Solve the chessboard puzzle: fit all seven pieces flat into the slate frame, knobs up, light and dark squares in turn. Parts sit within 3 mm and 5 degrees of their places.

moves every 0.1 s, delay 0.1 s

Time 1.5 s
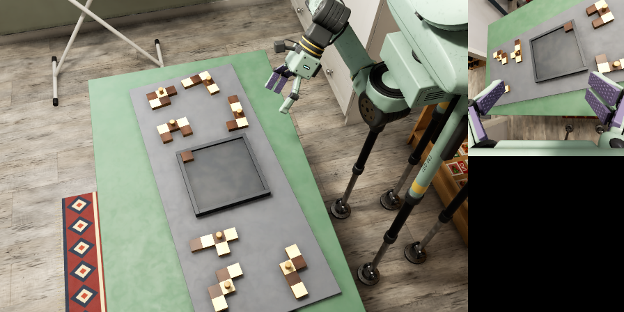C556 R528732445451577460488540591120e571736543

hold
B500501499
B500505498
B499511496
B498517494
B498522492
B498527491
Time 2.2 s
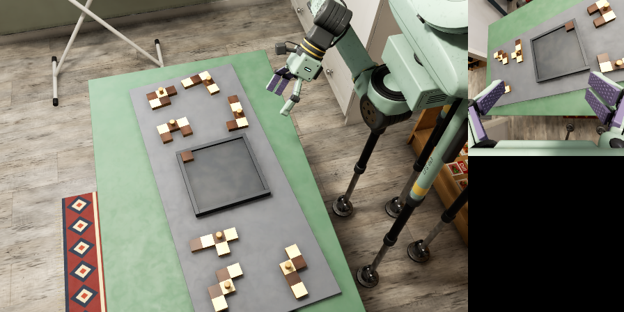C556 R529732443450577460489540591120e573736540

B498531489
B497535488
B497538486
B497541485
B497543485
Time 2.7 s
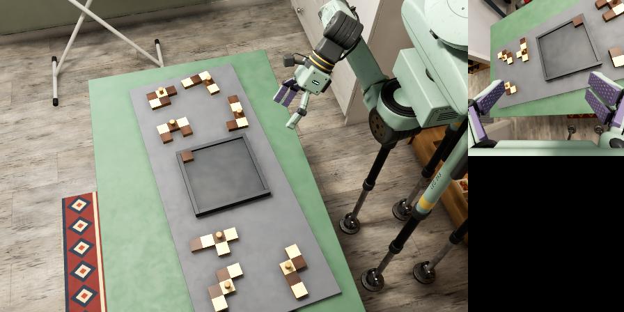C556 R533732432449577462493540591120e580736527

B497543485
B497544484
B497543484
B497542485
B497540486
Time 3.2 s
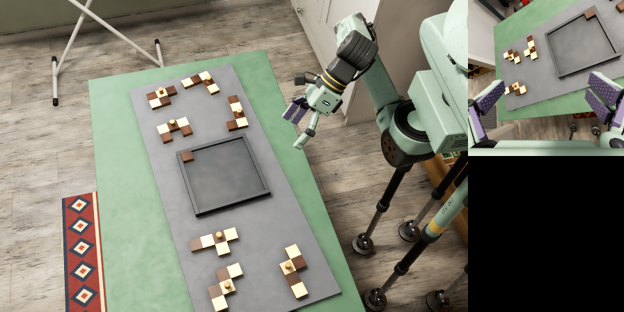C556 R537732417446577465498540592120e590736510

B497537487
B497533488
B498530489
B498526490
B498522492
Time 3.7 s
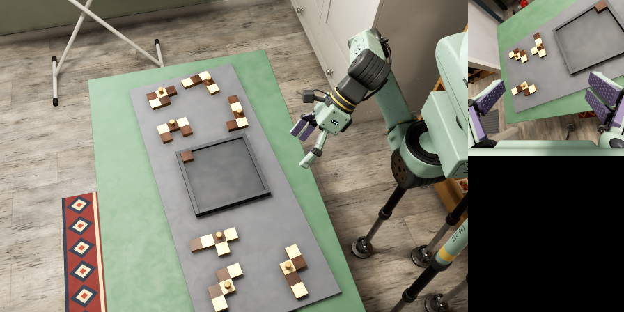C556 R539732406445577468502540592120e597736495

B498516494
B499511496
hold
hold
hold
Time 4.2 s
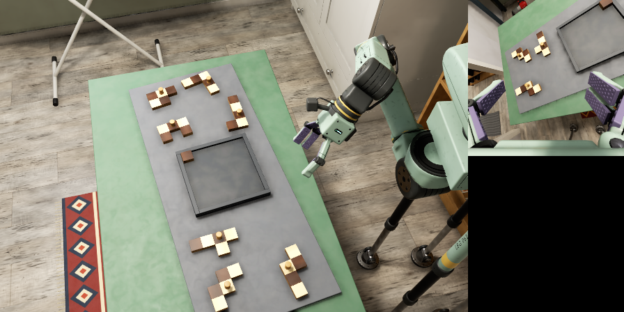C556 R540732400444577469504540592120e600736489

hold
hold
hold
hold
R497502506501501500460
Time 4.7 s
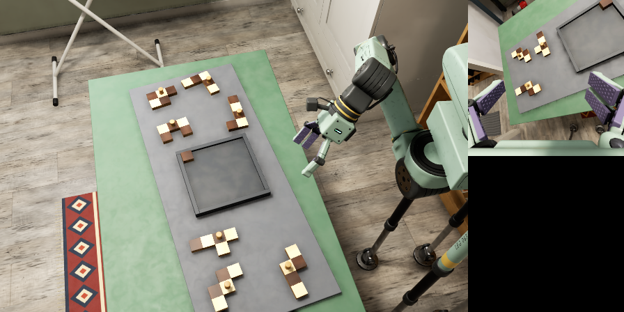C556 R540732400444577469504540592120e600736489

R493504513502502500460
R486507526503504501460
R481511537505507502460
R477514545506508502460
R475515548507508502460
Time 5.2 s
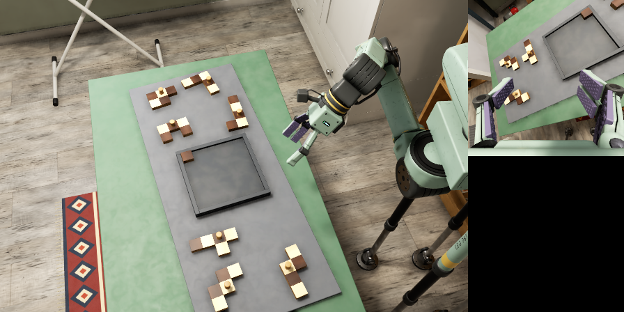C556 R535735410442578476509536593100e603740490

R475515548507509502460
R475515549507509502460
R475515549507509502460
R474515550507509503467
R474515549507509503500e508511502
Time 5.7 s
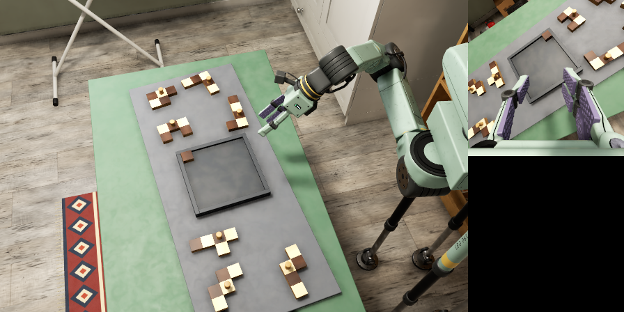C556 R521744438437577496524524594049e611748493

R474515548507509503500e504511501
R474516549507509503500
R474516549507509503500
R474515549507509503500
R475515548507509503500
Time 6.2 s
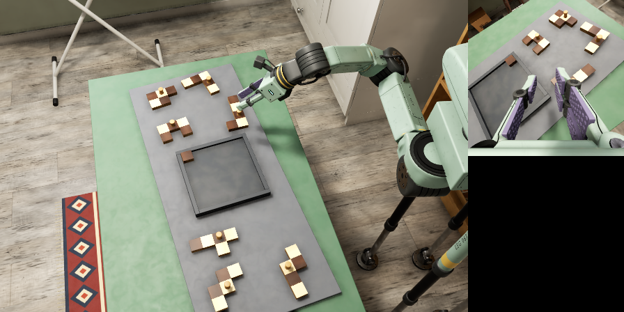C556 R507752464434574515537515592030e614754494

R474516549507509504500
R474517549508509504500
R475516547507508504500
R474517548507508504500
R474518547507509504500
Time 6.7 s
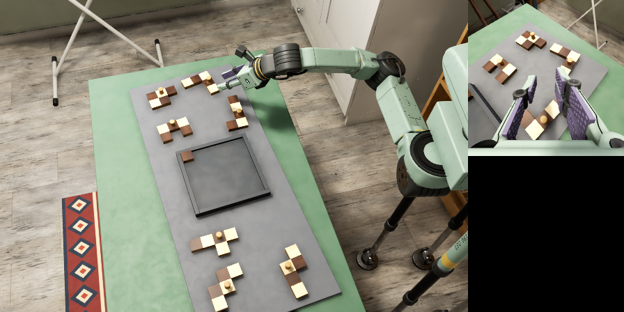C556 R494761490434568533550506586030e613758494

R475518545507508503500
R478516538506507503500
R482514532505506503500
R488510522504504503500
R493507513
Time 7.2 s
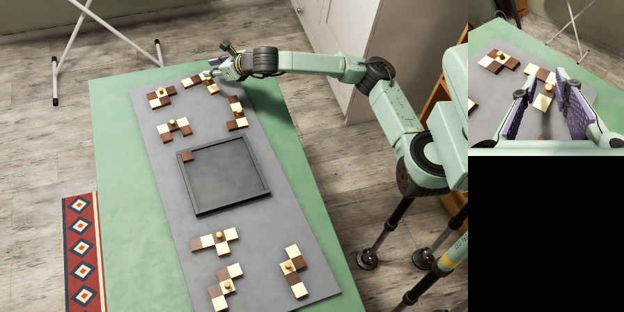C556 R483769509436561547560501580030e607762493

R496503505501501501500
hold
hold
hold
R501508499
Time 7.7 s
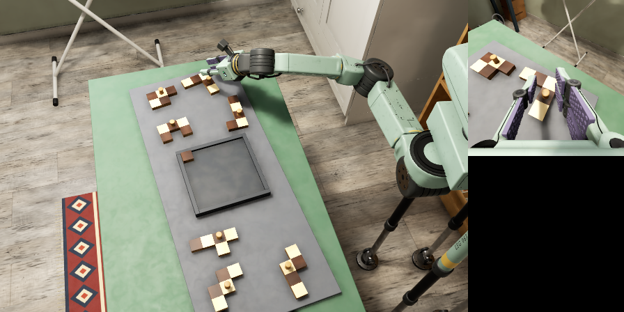C556 R481771513436559549561500579030e606763493

R501516498
R500519499
R500516500
R500510500
R500506499
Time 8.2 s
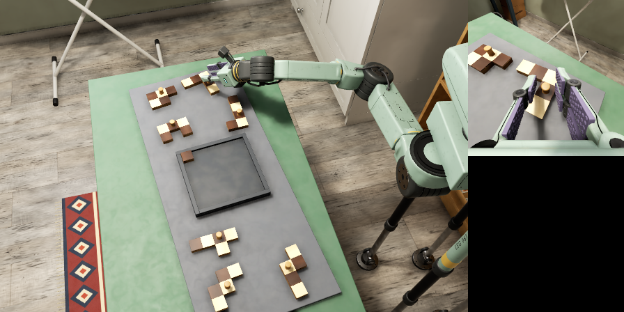C556 R482778512436559549561500579030e607767492

hold
R500501500
R500500500500500500470
hold
R500500500
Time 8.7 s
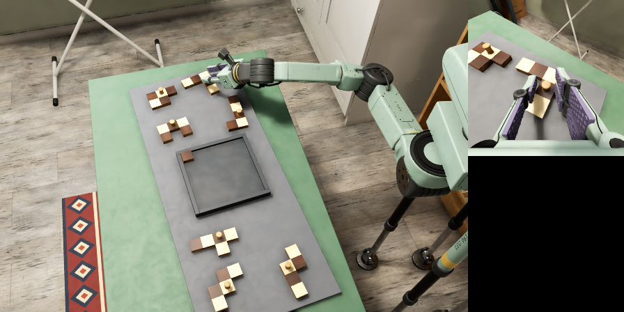C556 R482779512436559549561500579027e607768492

hold
hold
hold
hold
hold
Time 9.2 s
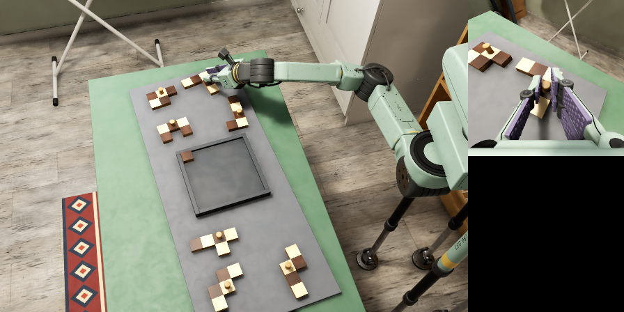C556 R482779512436559549561500579014e607768492

R500494500
R501486499
R503475492
R506469483500501500500
R511475469500502500500
R516484457500503500500
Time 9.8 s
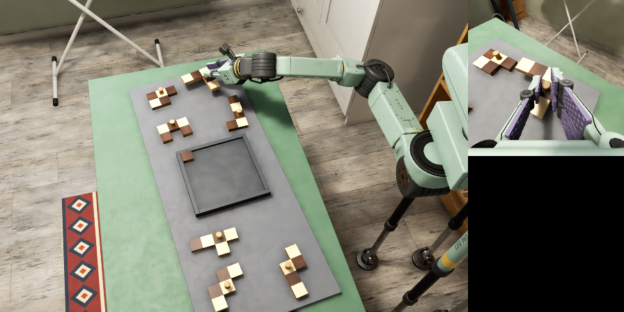C556 R483772510436559549561500579014e606763493

R519493451500504500500
R519498451500504500500
R519501451500503500500
R519501450500503499500
R519501450500503499500e486485497
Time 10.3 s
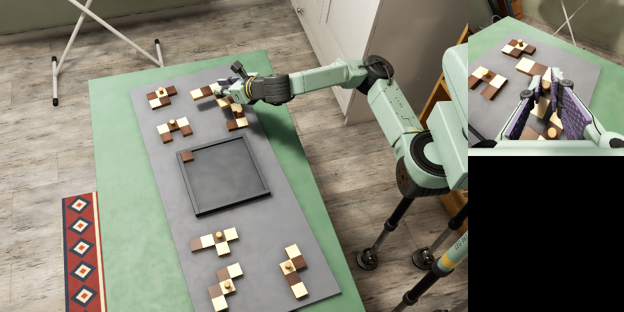C556 R492766484439558554566500575014e604760492

R519500449499504499500e487469497
R519501450499504500500e487453493
R518501450499503500500e486444488
R517502454500503499500e485446485
R516503458500503499500e480461484
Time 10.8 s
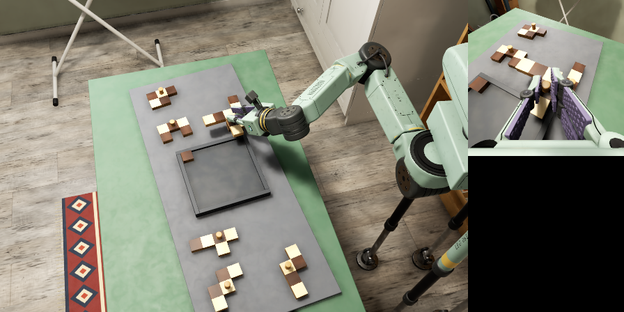C556 R502766458442558557570501571014e598742489

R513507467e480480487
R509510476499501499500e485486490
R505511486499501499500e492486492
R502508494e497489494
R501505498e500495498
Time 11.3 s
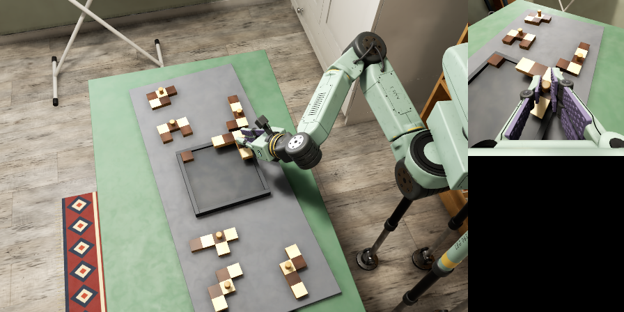C556 R508769442445559559573500568014e589729483

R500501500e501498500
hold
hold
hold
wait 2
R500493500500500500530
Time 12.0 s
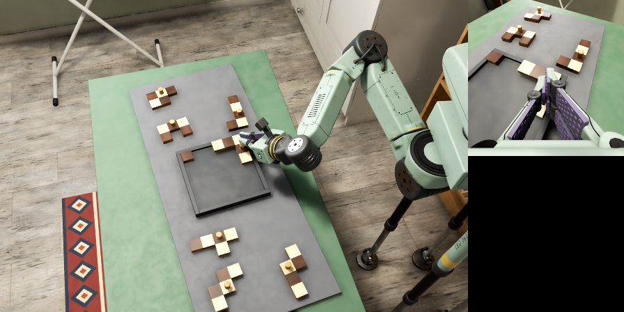C556 R508771442445559559573500568000e589727482

R500487500
R499488499501496498500
R499494498502493496500
R499500499502493497500
R499505499502495498500
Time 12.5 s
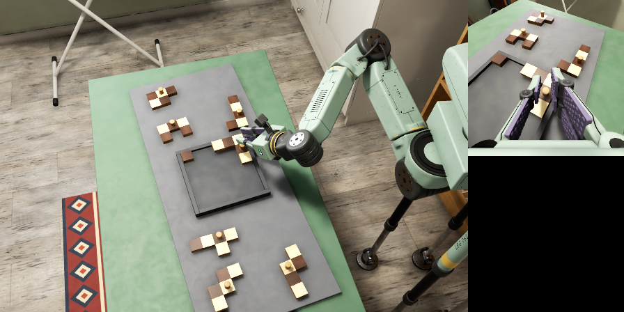C556 R508767442444560557570498571016e591725482

hold
R500502499
hold
hold
R500507501499500500500
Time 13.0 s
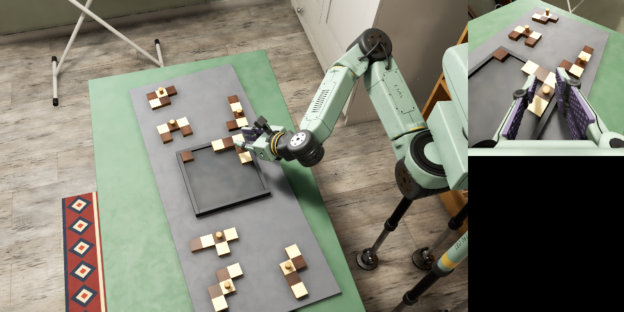C556 R508768441442560555566495575030e592726483

R501514501
R501516502
R500513501
R500509501
R500505500
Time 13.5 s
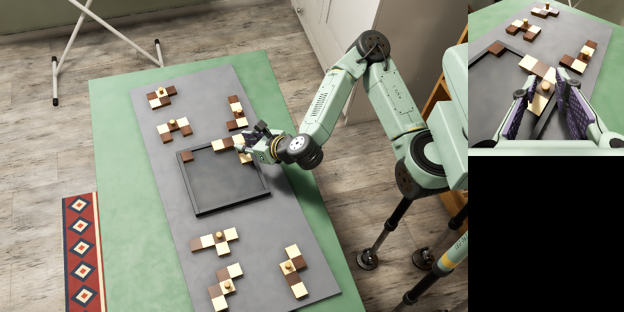C556 R508774442442560555566495575030e592729484

hold
hold
R500500500500500500470
hold
hold
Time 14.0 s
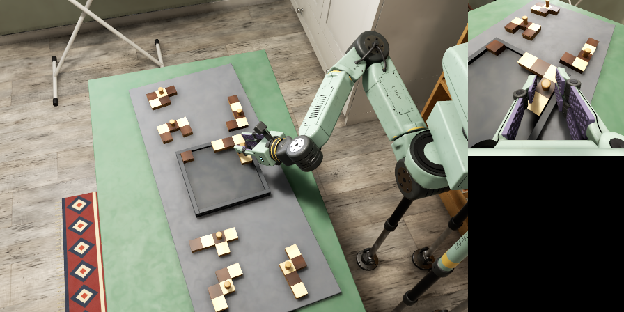C556 R508775442442560555566495575028e592729484

hold
hold
hold
hold
hold
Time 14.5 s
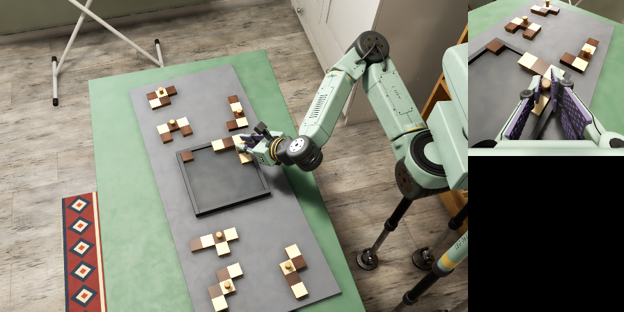C556 R508775442442560555566495575015e592729484

R500494500
R500488500
R500480500498500499500
R500477500495500499500
R500490501494500498500
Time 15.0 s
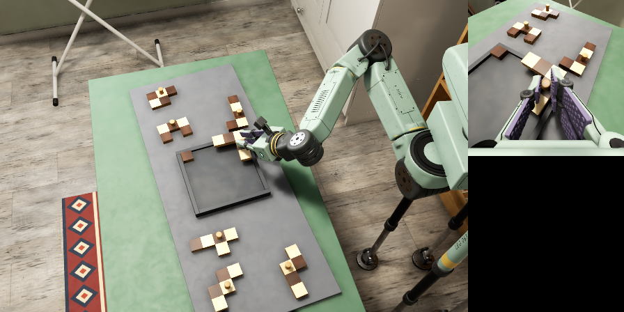C556 R508770442443562554566496575014e593728484

R500506501495500498500
R500513500497500499500
R501509499
R501504500
hold
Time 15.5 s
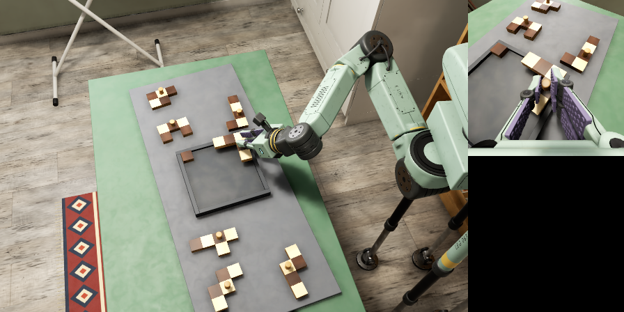C556 R508771442444567549566500575014e594730485

hold
R500500500
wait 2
R500500500499499501500
R500500500498497502500
R501499500498496502500
R501499500498496502500
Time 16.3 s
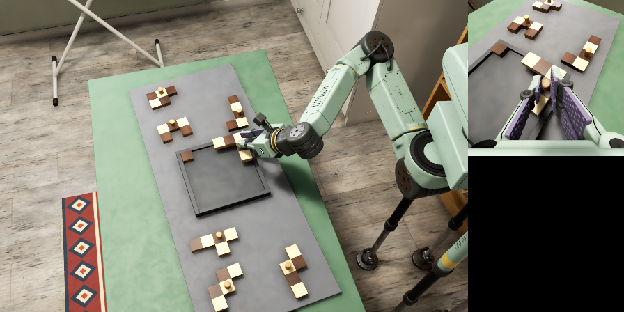C556 R508771442442566547565502576014e596731486

R500500500498497502500
R500501500498497502500
R500501500498498501500
R500500500
hold
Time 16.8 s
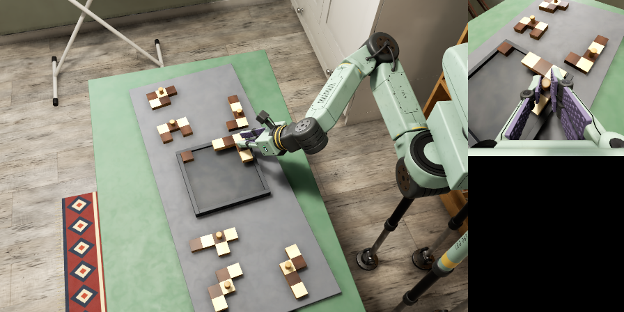C556 R508771442438566542560506580014e601735489

hold
R500501500
R501502500
R501503500
R500504500
R500506500
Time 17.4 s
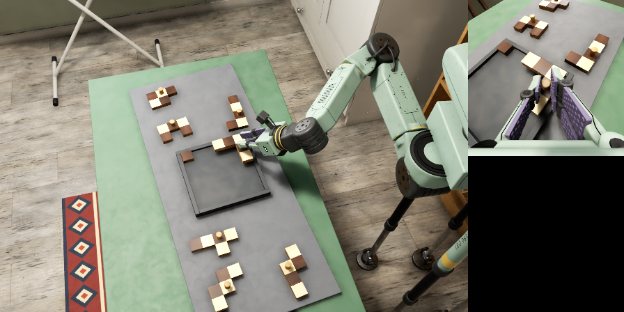C556 R508772442438566541560507580014e601735489

R500507500
R500506500
R501505501
R501504501
R500503500
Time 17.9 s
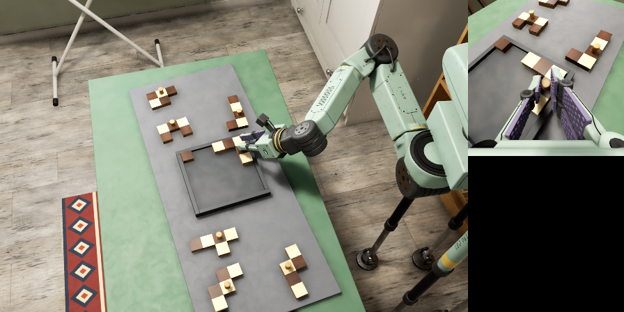C556 R508775442438566541560507580014e601736489

hold
hold
hold
R500500500500500500510
hold
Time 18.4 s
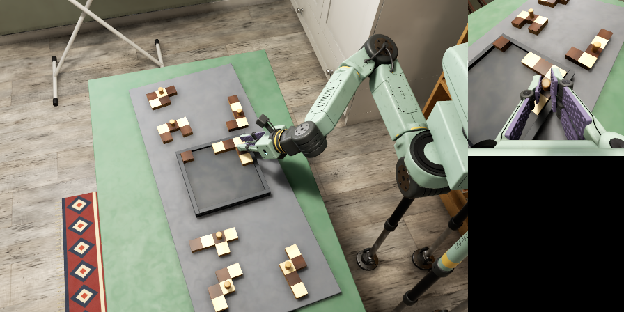C556 R508776442438566541560507580014e600737489

hold
hold
hold
hold
R500494500
R499486502
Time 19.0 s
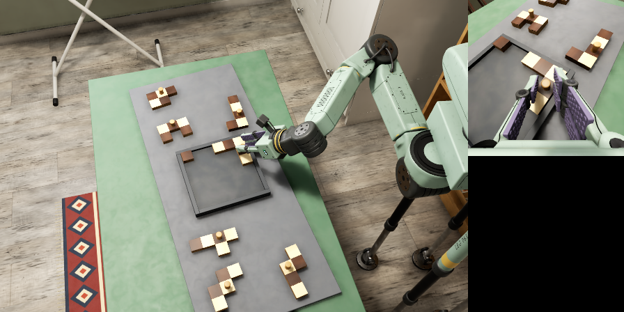C556 R508776442438566541560507580024e600737489

R490478510501502500500
R478476519501505501506
R467483528502507501500
R460492535502509501500
R457498538502510501500
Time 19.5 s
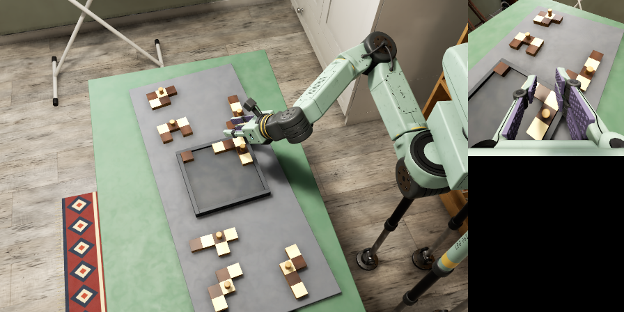C556 R500766449440565546565506576030e598733487

R458499537502509501500
R457499537503509501500
R458500537503509501500
R457501537503510501500
R456500537503510501500
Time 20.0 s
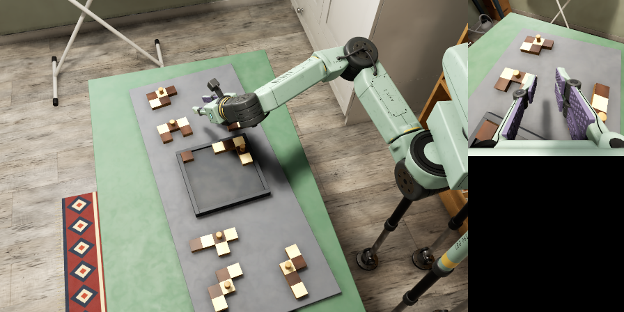C556 R476766471450563559578503562030e585733483

R456500537503509501500
R457501537503509501500
R458503537503509500500
R459506534503509500500
R465509529502507501500
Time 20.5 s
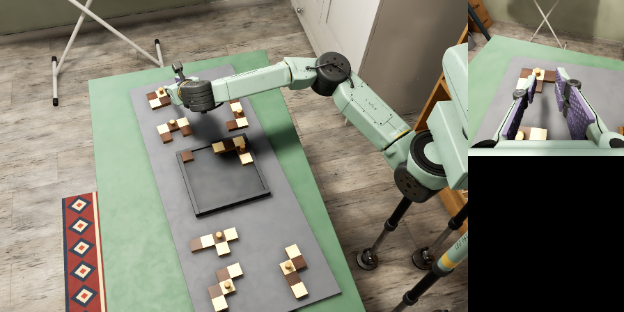C556 R455766490461561569587501549030e566736472

R472512524502506501500
R483513515502503501500
R491511506502501501500
R497506502
hold
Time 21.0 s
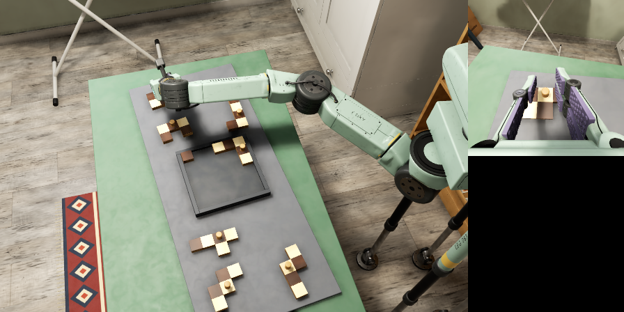C556 R443772500468559574592500540030e553742460

R500501500
hold
R500501500
R500507499
R500513499
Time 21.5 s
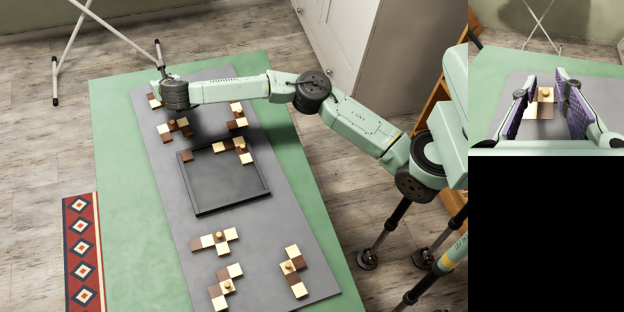C556 R443772500467559574591500541030e553742461

R500515499
R500513500
R500509500
R500505500
R500502500
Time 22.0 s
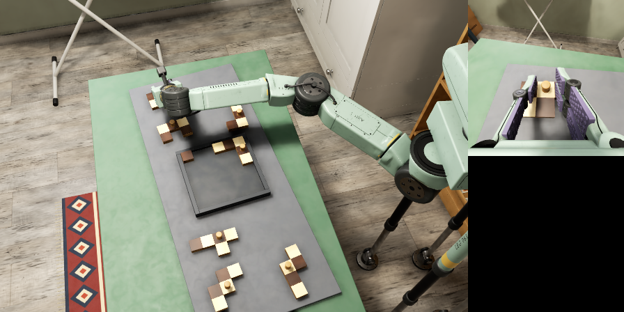C556 R443779500467559574591500541030e553745462

hold
R500500500500500500470
hold
hold
hold
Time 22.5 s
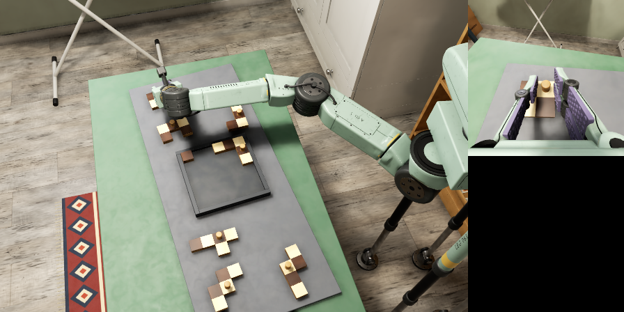C556 R443779500467559574591500541022e553746462

hold
hold
hold
hold
R500493500
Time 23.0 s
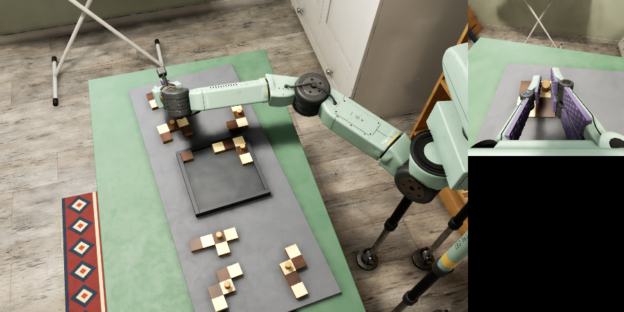C556 R443779500467559574591500541015e553746462

R500485499
R504472495500498500500
R508464490500494500500
R517468482500489500500
R525479473499484500500
